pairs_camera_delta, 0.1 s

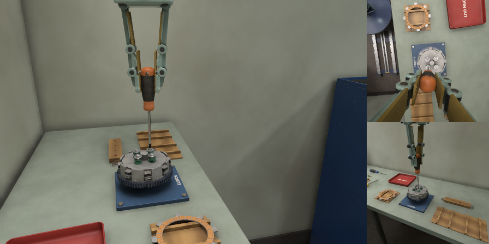R -81 -95 668, 0 95 32, -100 0 -2, 31. Base. Camera 395, 0 -95 -32

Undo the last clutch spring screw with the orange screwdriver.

position x=+2 y=+2 z=+2 rotation rx=-0.1 ry=-19.3 rz=-6.8 grip=-9 | base forward=+0 left=+0 turn_left=+0.0
